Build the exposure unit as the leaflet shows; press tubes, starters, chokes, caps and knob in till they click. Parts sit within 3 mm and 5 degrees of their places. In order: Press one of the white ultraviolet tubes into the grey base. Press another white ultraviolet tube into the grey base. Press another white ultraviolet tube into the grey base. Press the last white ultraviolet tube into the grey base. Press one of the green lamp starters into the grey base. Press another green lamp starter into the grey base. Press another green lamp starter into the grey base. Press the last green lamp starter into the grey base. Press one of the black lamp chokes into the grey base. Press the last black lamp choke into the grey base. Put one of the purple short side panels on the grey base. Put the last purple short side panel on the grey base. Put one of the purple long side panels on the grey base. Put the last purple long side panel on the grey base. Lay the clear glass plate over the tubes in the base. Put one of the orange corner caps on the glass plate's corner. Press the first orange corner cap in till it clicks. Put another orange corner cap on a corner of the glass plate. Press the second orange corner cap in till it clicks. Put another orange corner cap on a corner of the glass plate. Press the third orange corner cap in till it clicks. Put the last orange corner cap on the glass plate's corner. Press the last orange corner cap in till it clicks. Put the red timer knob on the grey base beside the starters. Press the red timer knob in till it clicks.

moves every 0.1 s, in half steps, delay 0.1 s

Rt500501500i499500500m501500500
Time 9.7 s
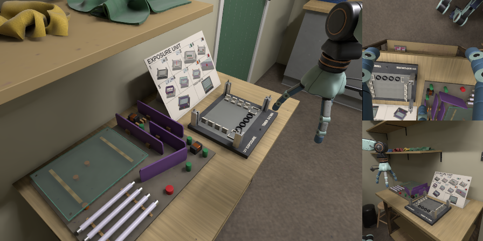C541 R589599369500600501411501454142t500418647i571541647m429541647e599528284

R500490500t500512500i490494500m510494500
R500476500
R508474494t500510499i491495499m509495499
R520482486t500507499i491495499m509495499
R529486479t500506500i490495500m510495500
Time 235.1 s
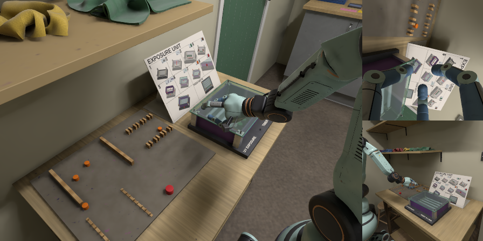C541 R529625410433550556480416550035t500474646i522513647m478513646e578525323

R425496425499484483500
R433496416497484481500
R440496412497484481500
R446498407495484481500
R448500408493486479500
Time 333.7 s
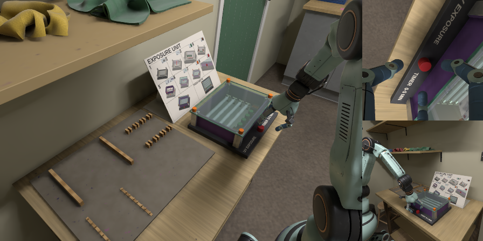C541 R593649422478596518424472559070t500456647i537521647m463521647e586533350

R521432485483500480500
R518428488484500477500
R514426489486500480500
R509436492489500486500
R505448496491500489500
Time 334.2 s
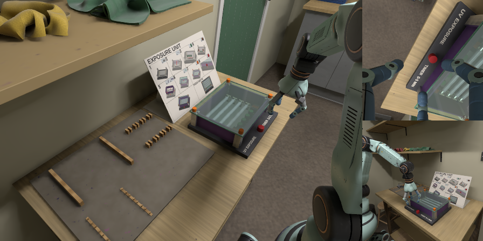C541 R598630418495600505421493561070t500457647i537522647m463522647e583529341

R501462502494500492500
R500474500495500494500
R500488500
R500496500
hold
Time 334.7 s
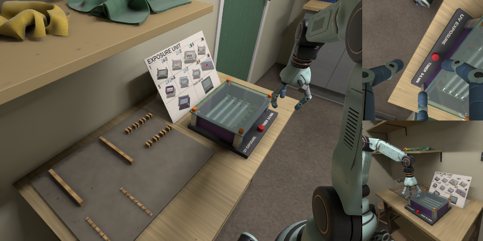C541 R598622418501600501421500561070t500457647i537522647m463522647e582529339

hold
hold
hold
hold
hold
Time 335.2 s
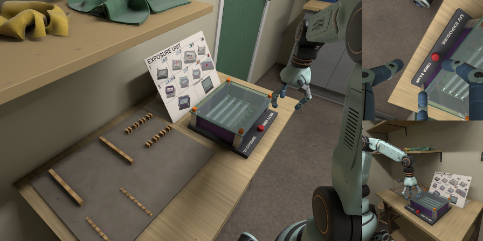C541 R598622418501600501421500561070t500457647i537522647m463522647e582529339

hold
hold
hold
hold
hold
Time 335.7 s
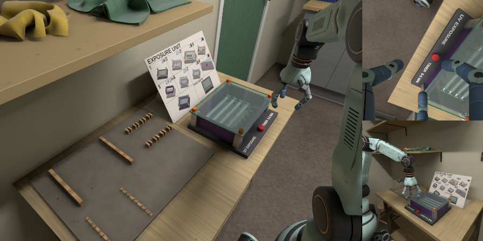C541 R598622418501600501421500561070t500457647i537522647m463522647e582529339

done
